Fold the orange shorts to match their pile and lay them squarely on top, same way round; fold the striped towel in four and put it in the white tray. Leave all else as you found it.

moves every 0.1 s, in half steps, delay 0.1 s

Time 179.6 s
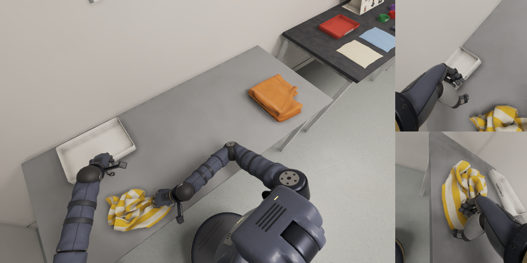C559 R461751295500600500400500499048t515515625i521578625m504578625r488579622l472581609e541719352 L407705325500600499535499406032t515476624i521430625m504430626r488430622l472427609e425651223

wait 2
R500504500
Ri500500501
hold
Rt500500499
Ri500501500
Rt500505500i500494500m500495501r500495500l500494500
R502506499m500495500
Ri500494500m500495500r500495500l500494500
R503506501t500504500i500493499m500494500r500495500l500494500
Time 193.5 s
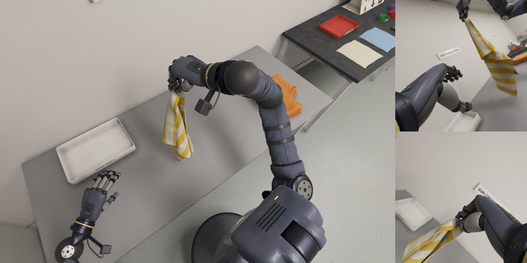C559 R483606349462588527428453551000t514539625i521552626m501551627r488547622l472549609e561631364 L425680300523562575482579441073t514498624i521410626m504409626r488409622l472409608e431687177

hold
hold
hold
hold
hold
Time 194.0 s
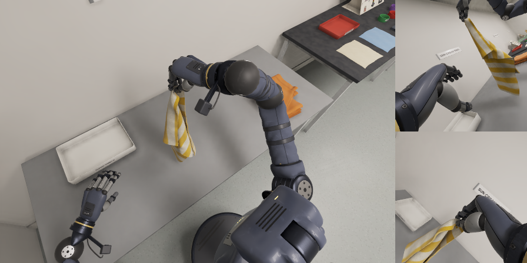C559 R483606349462588527428453551000t514539625i521552626m501551627r488547622l472549609e561631364 L425680300523562575482579441073t514498624i521410626m504409626r488409622l472409608e431687177

hold
hold
hold
hold
hold
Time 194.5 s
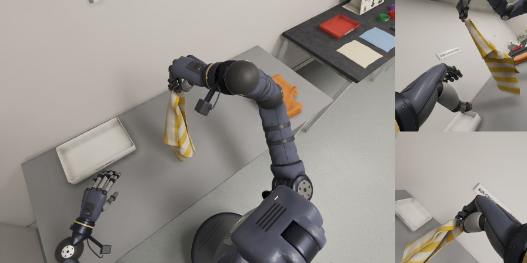C559 R483606349462588527428453551000t514539625i521552626m501551627r488547622l472549609e561631364 L425680300523562575482579441073t514498624i521410626m504409626r488409622l472409608e431687177

hold
hold
hold
hold
hold
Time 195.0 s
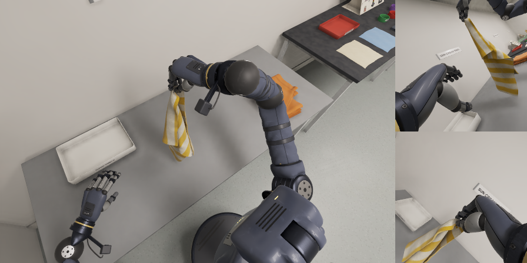C559 R483606349462588527428453551000t514539625i521552626m501551627r488547622l472549609e561631364 L425680300523562575482579441073t514498624i521410626m504409626r488409622l472409608e431687177

hold
hold
hold
hold
hold
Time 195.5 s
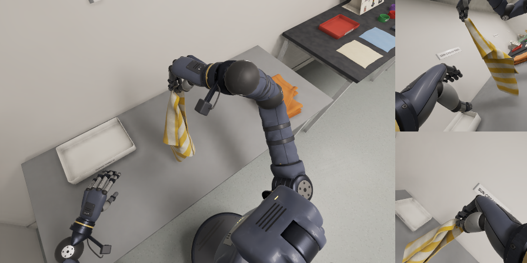C559 R483606349462588527428453551000t514539625i521552626m501551627r488547622l472549609e561631364 L425680300523562575482579441073t514498624i521410626m504409626r488409622l472409608e431687177

hold
hold
hold
hold
hold
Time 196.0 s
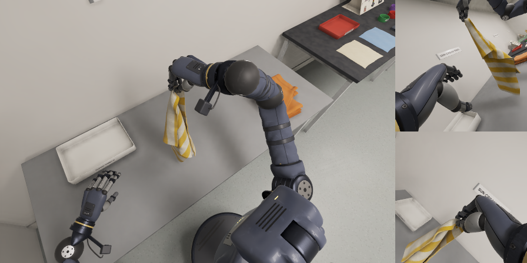C559 R483606349462588527428453551000t514539625i521552626m501551627r488547622l472549609e561631364 L425680300523562575482579441073t514498624i521410626m504409626r488409622l472409608e431687177

hold
hold
hold
hold
hold
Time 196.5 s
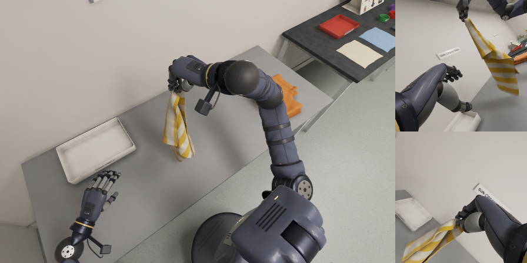C559 R483606349462588527428453551000t514539625i521552626m501551627r488547622l472549609e561631364 L425680300523562575482579441073t514498624i521410626m504409626r488409622l472409608e431687177

hold
hold
hold
hold
Le501512502
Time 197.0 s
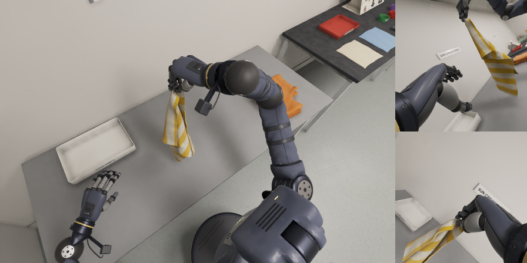C559 R483606349462588527428453551000t514539625i521552626m501551627r488547622l472549609e561631364 L425680300523562575482579441073t514498624i521410626m504409626r488409622l472409608e431687177

Le501522506
Le503534510
Le503540514
Le504542516
Le505546520
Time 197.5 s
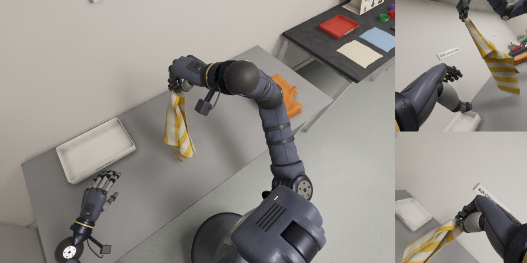C559 R483606349462589527428453551000t514539625i521552626m501551627r488547622l472549609e561631363 L425680300523562575482579441073t514498624i521410626m504409626r488409622l472409608e432696180

Le507548523
R500500500 Le507550528
Le509552531
Le512554537
Le513554543
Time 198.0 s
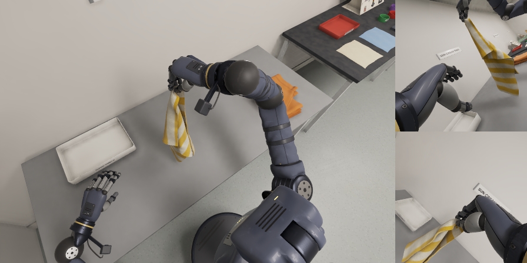C559 R483606349462588527428453551000t514539625i521552626m501551627r488547622l472549609e561631363 L425680300523562575482579441073t514498624i521410626m504409626r488409622l472409608e434710188

R501500502500502500500 L504500503501498497500t501491500i500508500m500508500r500508500l500509501e511542535
R501500502500506500500 L507500505501496493500t501487500i500511500m500512500r500511500e507522514
R501500502500510500500 L511498508501496488500t500488500i500511500m500512500r500511500l500507501
R499498503500510500500e506488495 L511498508502496486500t500496500i500501500m500501499l500503500
R500500504500512500500e510484493 L513498509501494484500t501485498i500508499m500504499r500505500l500505500
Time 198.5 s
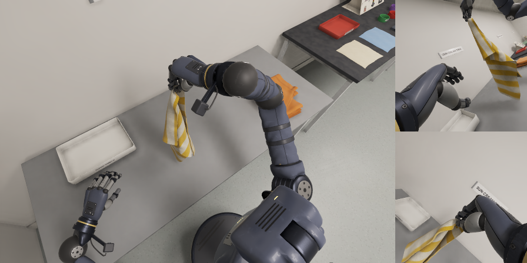C559 R482606350463589529431454555000t514539625i521552626m501551627r488547622l472549609e561629362 L427680301526559577490580441049t515485624i521421626m504421626r488421622l472418609e437717192

R501500506500512500500 L515498512502494481500t500497500i500504500m500504500
R501500506500512500500e509484491 L515498512502494481500t500498500i500503500m500502500
R498500505500514500500 L515498512502492481500t501487498i500508499m500505499
R501500506500516500500e508482489 L515498512503492479500t500502500i500501500m500501500
R501502506500516500500 L516498514502492477500i500499500
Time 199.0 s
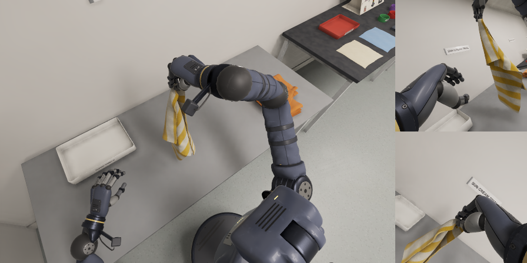C559 R482606352468589533438454564000t513539625i521552626m501551627r488547622l472549609e563625360 L431679305531553579509581442030t516473623i521429625m504426625r488424622l472422609e438717191

R499500507500516500500e507482487 L519498515502492477500t499509501
R499500507502518499500 L520498517502490477500i500498500
R500500509502518499500e505478484 L519498515502490477500
R499502507500518500500e511476481 L519498515503490474500
R499502507500518500500e510474479 L520498517503490474500
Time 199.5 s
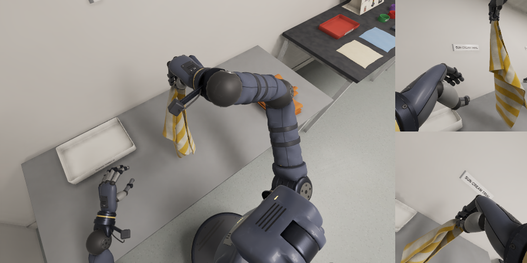C559 R482607354474589538449454573000t513539625i521552626m501551627r488547622l472549609e564619356 L436678309535544583533577445042t515482624i521425625m504425625r488424622l472422609e437714187

R500500509500520500500e506474477 L522498516503490474500
R500500509500520500500e505474475 L522498516503492474500
R499502507501518502500e505476475 L522498518502492472500
R498502510501518502500e503476474 L522498518502490472500
R498502510500520500500e499474471 L521498519502488472500
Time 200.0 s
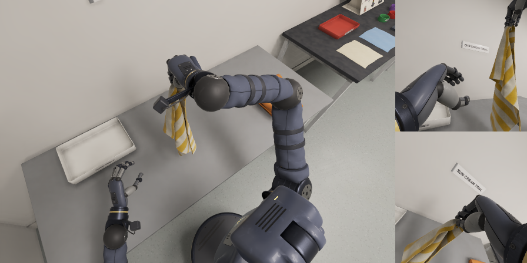C559 R482607357480588543463453580000t513539625i521552626m501551627r488547622l472549609e565613349 L442677314538533587555567451042t515482624i521425625m504425625r488424622l472422609e440722193

R500500509500520500500e498474470 L521498519502488472500
R500500509500520500500e493480472 L522498518502490472500
R500500509500520500500e489486474 L522498518502490472500e542552562
R498502510500518500500e490484471 L521498519503490474500e540542558
R498500510502518499500e489484474 L522498518503490474500e545538558
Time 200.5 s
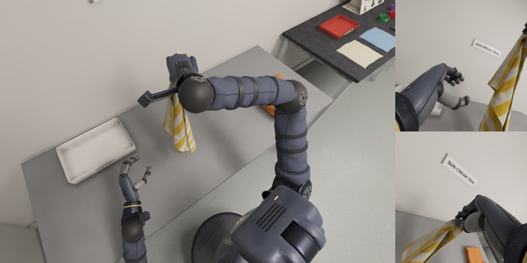C559 R482608360489589545479453586000t513539625i521552626m501551627r488547622l472549609e564607341 L448677319536521591576551459042t515482624i521425625m504425625r488424622l472422609e452738211

R499500507502518499500e483490479 L522498516503490474500
R499502507500518500500 L522498516503490474500
R498502510500518500500e481494480 L522498516501490475500
R498502510500518500500e484492477 L522498516502492477500e540516552
R501500506500518500500e484492477 L522498516502492477500e526508538
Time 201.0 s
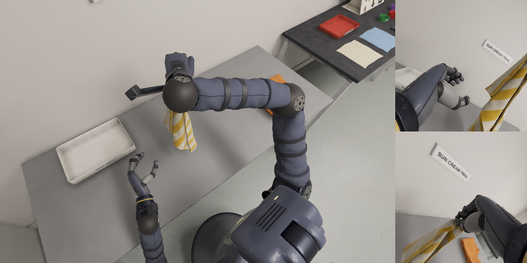C559 R482608363497588547494453588000t513539625i521551626m501552627r488547622l472549609e559605336 L453676324531511594589531467042t515482624i521425625m504425625r488424622l472422609e466746226

R500500504500516500500 L519496515503492479500e516502532
R499500507501514502500 L518496513501492479500e512500528
R498502510502514499500 L518498513501492479500e505498524
R500502509502514499500 L518498513502494481500e502496521
R498500505500514500500 L515500512501494484500e505496522
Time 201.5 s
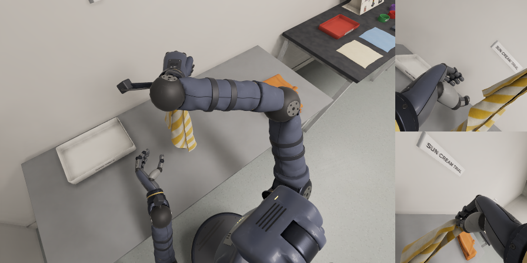C559 R482608365504588547506453588000t513539625i521551626m501552627r488547622l472549609e554605332 L458675328526504597596513474042t515482624i521425625m504425625r488424622l472422609e469746234

R497500504500512500500 L514498511501494484500e508498525
R500500504500510500500 L513498509501494484500e509498522
R501500506500510500500 L513498509502496486500e508498521
R500500504500508500500 L508498507502496490500e505498513
L504500503500498496500
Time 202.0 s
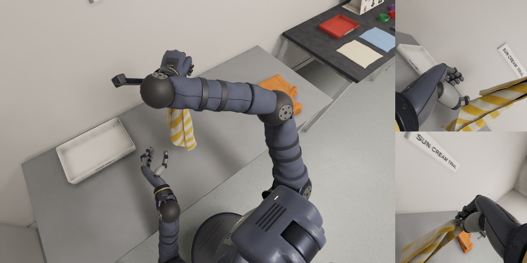C559 R482609366508588546515453587000t512539625i521551626m501552627r488547622l472549609e550606330 L461674331521499598598500479042t515482624i521425625m504425625r488424622l472422609e471746239

hold
R502498499
hold
hold
hold
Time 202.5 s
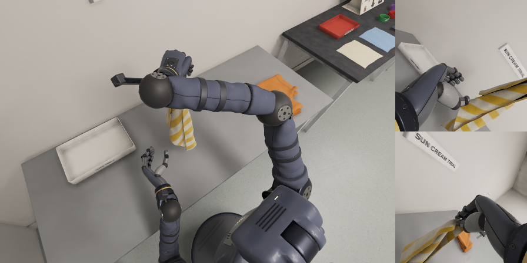C559 R482609366508588546515453587000t512539625i521551626m501552627r488547622l472549609e550606330 L461674330521500598598500479042t515482624i521425625m504425625r488424622l472422609e471745239

hold
hold
hold
hold
hold
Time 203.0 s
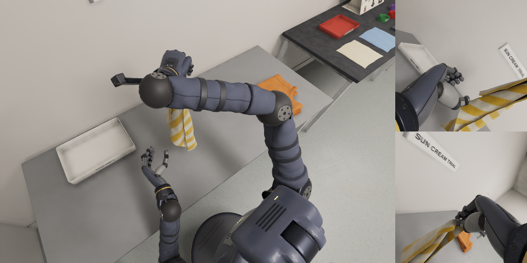C559 R482609366508588546515453587000t512539625i521551626m501552627r488547622l472549609e550606330 L461674330521500598598500479042t515482624i521425625m504425625r488424622l472422609e471745239

hold
hold
hold
hold
hold
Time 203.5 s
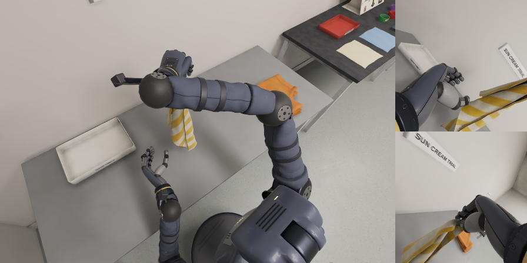C559 R482609366508588546515453587000t512539625i521551626m501552627r488547622l472549609e550606330 L461674330521500598598500479042t515482624i521425625m504425625r488424622l472422609e471745239

hold
hold
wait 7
Le463486485
Le427470472
Le416460466
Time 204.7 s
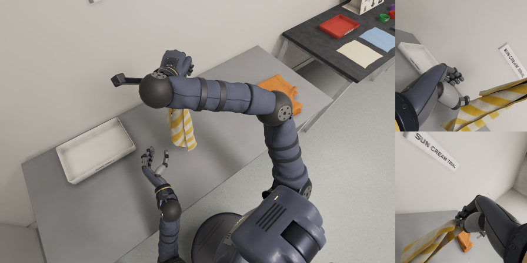C559 R482609366508588546515453587000t512539625i521551626m501552627r488547622l472549609e550606330 L461674331521500598598500479042t515482624i521425625m504425625r488424622l472422609e463742236

L500500500e419452467
Le422446470
Le427442472
L500500500e431438474
Le451452482
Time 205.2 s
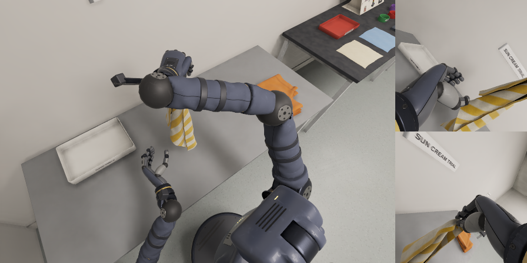C559 R482609366508588546515453587000t512539625i521551626m501552627r488547622l472549609e550606331 L462674331521499598598500479042t515482624i521425625m504425625r488424622l472422609e443728229

hold
L500500500
hold
hold
hold
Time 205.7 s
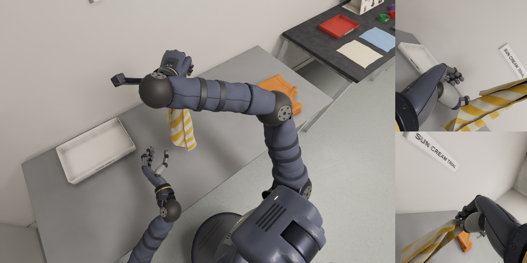C559 R482609366508588546515453587000t512539625i521551626m501552627r488547622l472549609e550606330 L461674331521500598598500479042t515482624i521425625m504425625r488424622l472422609e440725228

hold
hold
hold
hold
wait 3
L501496506
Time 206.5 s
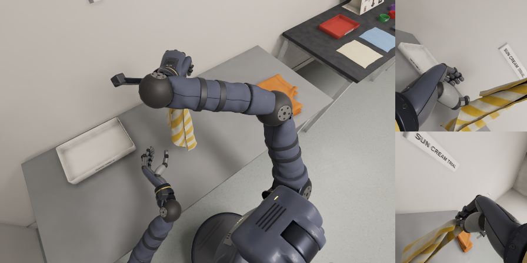C559 R482609366508588546515453587000t512539625i521551626m501552627r488547622l472549609e550606330 L461674331521500598598500479042t515482624i521425625m504425625r488424622l472422609e440725228

L502494513
L500492518
R500500500 L501490520
L502490521
L502490526
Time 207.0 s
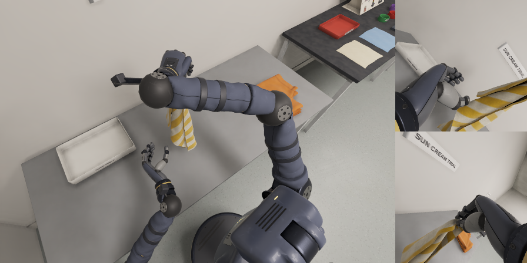C559 R482609366508588546515453587000t512539625i521551626m501552627r488547622l472549609e550606330 L462672335521500598598500479042t515482624i521425625m504425625r488424622l472422609e441724233

L503490528
L503490528
L503490528e500488527
L504490530
L505494531
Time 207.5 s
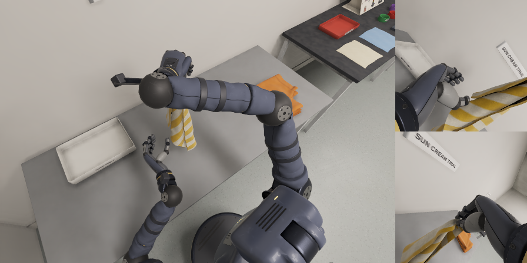C559 R482609366508588546515453587000t512539625i521551626m501552627r488547622l472549609e550606330 L462670343521500598598500479042t515482624i521425625m504425625r488424622l472422609e442722241

L505494531
L505496531
L505498531
L506500530
L508500529e505490524
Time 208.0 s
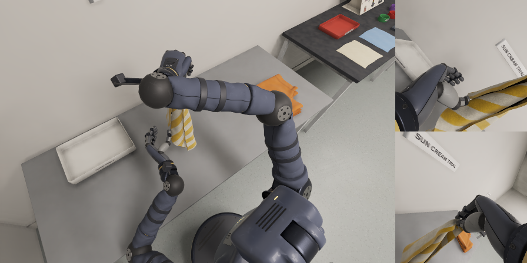C559 R482609366508588546515453587000t512539625i521551626m501552627r488547622l472549609e550606330 L463669352521500598598500479042t515482624i521425625m504425625r488424622l472422609e445721249

L508498529e505490522
L505500529
L505500529
L506500526
L505498522
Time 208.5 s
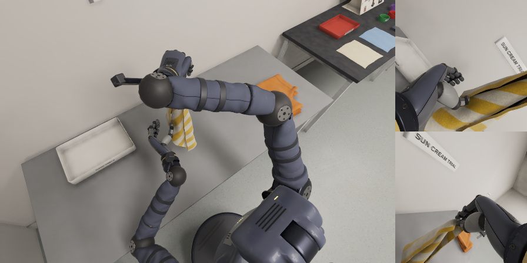C559 R482609366508588546515453587000t512539625i521551626m501552627r488547622l472549609e550606330 L465669360521500598598500479042t515482624i521425625m504425625r488424622l472422609e447719255

L502500521
L503500519
L503500514
L502500508
hold
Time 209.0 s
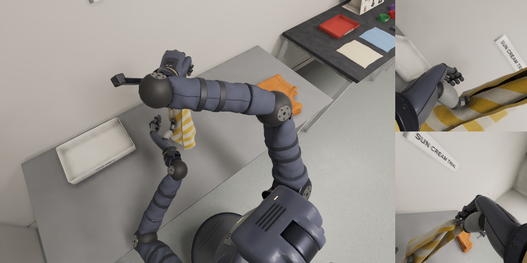C559 R482609366508588546515453587000t512539625i521551626m501552627r488547622l472549609e550606330 L466669365521500598598500479042t515482624i521425625m504425625r488424622l472422609e449718258

hold
hold
hold
hold
L500498500
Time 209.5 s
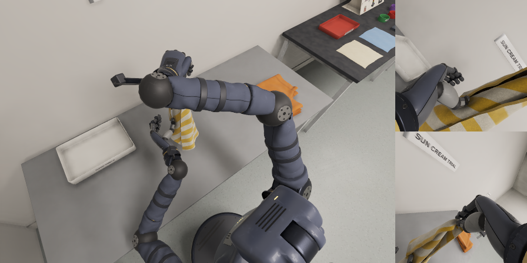C559 R482609366508588546515453587000t512539625i521551626m501552627r488547622l472549609e550606330 L466669365521500598598500479042t515482624i521425625m504425625r488424622l472422609e449718258

hold
hold
hold
hold
hold
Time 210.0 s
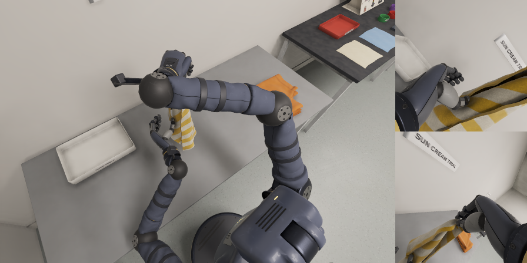C559 R482609366508588546515453587000t512539625i521551626m501552627r488547622l472549609e550606330 L466669365521500598598500479042t515482624i521425625m504425625r488424622l472422609e449718258

hold
hold
hold
hold
hold
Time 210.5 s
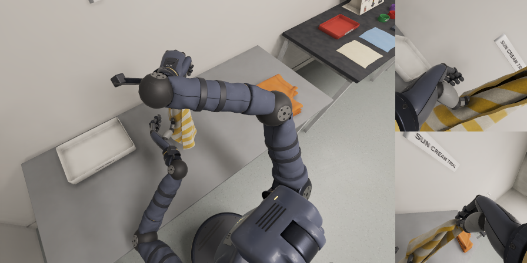C559 R482609366508588546515453587000t512539625i521551626m501552627r488547622l472549609e550606330 L466669365521500598598500479042t515482624i521425625m504425625r488424622l472422609e449718258

hold
hold
hold
hold
hold
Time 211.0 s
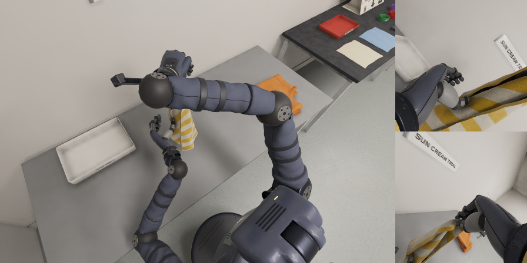C559 R482609366508588546515453587000t512539625i521551626m501552627r488547622l472549609e550606330 L466669365521500598598500479042t515482624i521425625m504425625r488424622l472422609e449718258

hold
hold
hold
hold
hold
hold
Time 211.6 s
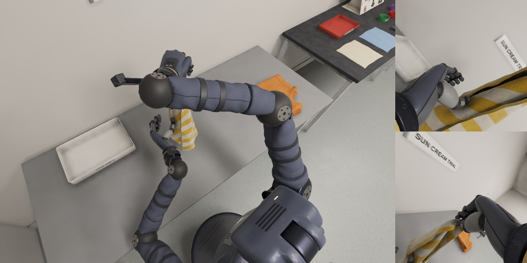C559 R482609366508588546515453587000t512539625i521551626m501552627r488547622l472549609e550606330 L466669365521500598598500479042t515482624i521425625m504425625r488424622l472422609e449718258

hold
hold
hold
hold
hold
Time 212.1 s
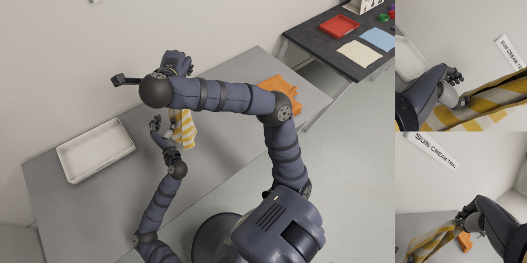C559 R482609366508588546515453587000t512539625i521551626m501552627r488547622l472549609e550606330 L466669365521500598598500479042t515482624i521425625m504425625r488424622l472422609e449718258

hold
hold
hold
hold
hold
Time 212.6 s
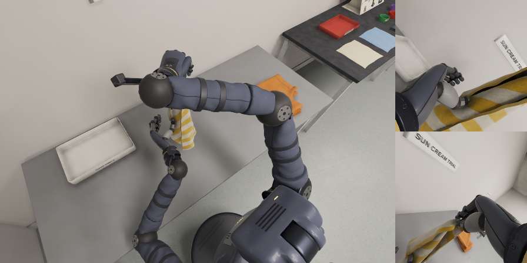C559 R482609366508588546515453587000t512539625i521551626m501552627r488547622l472549609e550606330 L466669365521500598598500479042t515482624i521425625m504425625r488424622l472422609e449718258

hold
hold
hold
hold
hold
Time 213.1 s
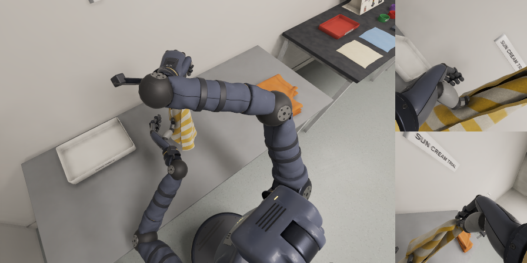C559 R482609366508588546515453587000t512539625i521551626m501552627r488547622l472549609e550606330 L466669365521500598598500479042t515482624i521425625m504425625r488424622l472422609e449718258

hold
hold
hold
hold
hold
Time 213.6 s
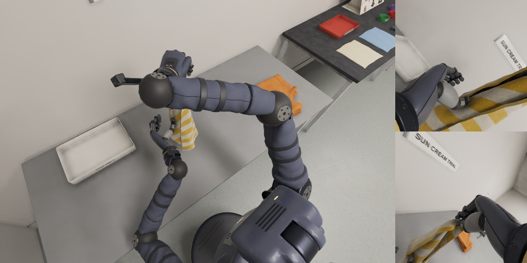C559 R482609366508588546515453587000t512539625i521551626m501552627r488547622l472549609e550606330 L466669365521500598598500479042t515482624i521425625m504425625r488424622l472422609e449718258

hold
hold
hold
hold
hold
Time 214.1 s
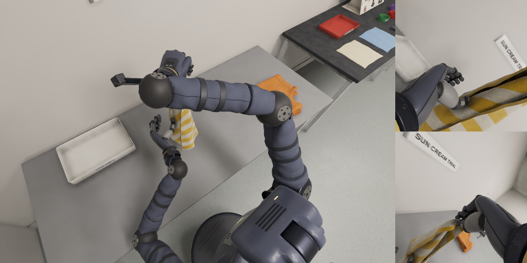C559 R482609366508588546515453587000t512539625i521551626m501552627r488547622l472549609e550606330 L466669365521500598598500479042t515482624i521425625m504425625r488424622l472422609e449718258

hold
hold
hold
hold
hold
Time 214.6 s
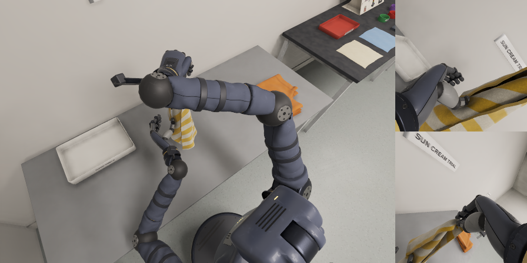C559 R482609366508588546515453587000t512539625i521551626m501552627r488547622l472549609e550606330 L466669365521500598598500479042t515482624i521425625m504425625r488424622l472422609e449718258

hold
hold
hold
hold
hold
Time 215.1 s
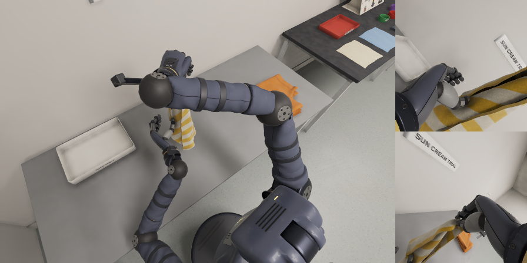C559 R482609366508588546515453587000t512539625i521551626m501552627r488547622l472549609e550606330 L466669365521500598598500479042t515482624i521425625m504425625r488424622l472422609e449718258

hold
hold
hold
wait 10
Le510510502
Le533530508
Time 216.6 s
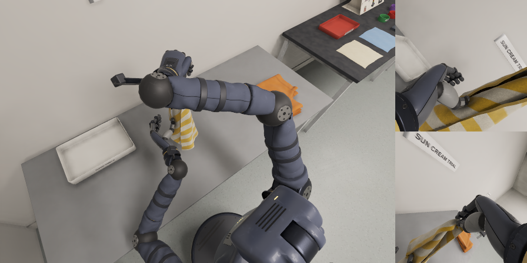C559 R482609366508588546515453587000t512539625i521551626m501552627r488547622l472549609e550606330 L466669365521500598598500479042t515482624i521425625m504425625r488424622l472422609e450719258

L502500499e551542512
Le556542514
L496500496e537528506
L488504490e503510492
L483504484e484502481
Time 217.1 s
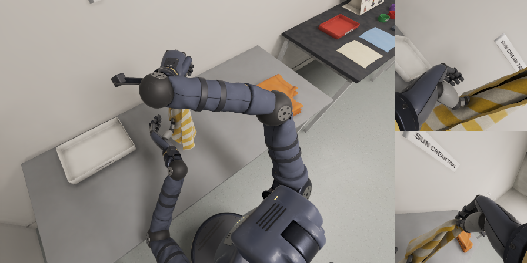C559 R482609366508588546515453587000t512539625i521551626m501552627r488547622l472549609e550606330 L465669364521500598598500479042t515482624i521425625m504425625r488424622l472422609e459727260

L479506481
L479506481
L480508483
L485508488503502501500
L487508493505502502500
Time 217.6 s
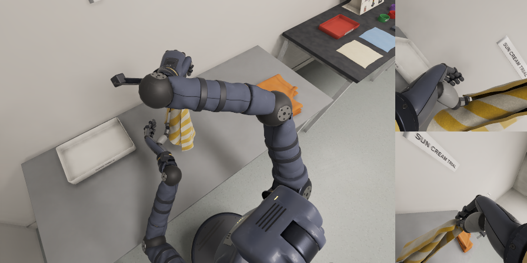C559 R482609366508588546515453587000t512539625i521551626m501552627r488547622l472549609e550606330 L460671359521499598598500479042t515482624i521425625m504425625r488424622l472422609e456729254

L493508499512504505500
L495510503519508506500
L496510502524510508500
L496512502525510510500e512526471
L496512502525510510500e518524478
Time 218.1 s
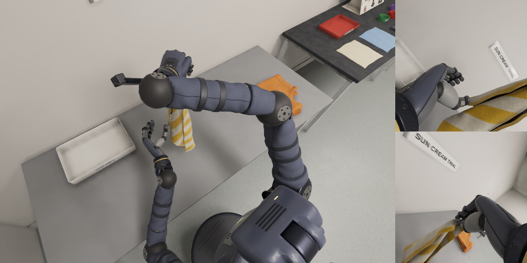C559 R482609366508588546515453587000t512539625i521551626m501552627r488547622l472549609e550606330 L458673360529484594596511473042t515482624i521425625m504425625r488424622l472422609e458735247

L495512503526510507500e529526486
L496510504526510507500
L497510504525510510500
L497510504527510509500
L497510504527510509500
